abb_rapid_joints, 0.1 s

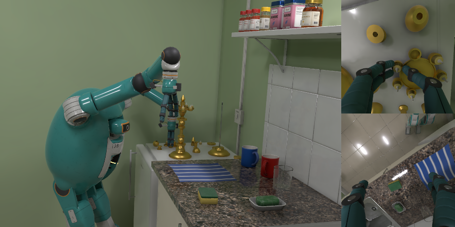R joints 132 5 96 70 74 114 39, 510 -321 367, 0 0 -100, 0 100 0, 126, tips 0 -75 146, 12 74 147, -12 74 147. L joints 113 128 -127 115 -87 65 112, 253 547 30, 0 0 -100, -28 96 0, 17, tips 0 18 146, 12 -16 147, -12 -17 147. Torso joints 464. Base. Camera 982 -1772 633, -30 94 -17, 95 31 4
T_ROB_R: MoveAbsJ [132.2,4.6,95.6,69.7,73.6,114.3,38.7], vmax, fine, tool0;
T_ROB_R: g_MoveTo 126.1;
T_ROB_R: Set_thumb [0.0,-74.9,145.6];
T_ROB_R: Set_index [11.5,73.6,146.7];
T_ROB_R: Set_middle [-11.5,73.6,146.7];
T_ROB_L: MoveAbsJ [112.6,127.5,-126.5,115.5,-87.4,64.6,111.9], vmax, fine, tool0;
T_ROB_L: g_MoveTo 16.8;
T_ROB_L: Set_thumb [0.0,17.6,145.8];
T_ROB_L: Set_index [11.5,-16.0,146.7];
T_ROB_L: Set_middle [-11.5,-16.6,146.7];
Set_torso [464.0];
Set_base [0.0,0.0,0.0];

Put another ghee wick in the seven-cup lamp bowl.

T_ROB_L: MoveAbsJ [112.6,127.6,-126.5,115.5,-87.4,64.6,111.9], vmax, fine, tool0;
T_ROB_L: g_MoveTo 28.4;
T_ROB_L: Set_thumb [0.0,23.2,145.8];
T_ROB_L: Set_index [11.5,-22.8,146.7];
T_ROB_L: Set_middle [-11.5,-22.9,146.6];
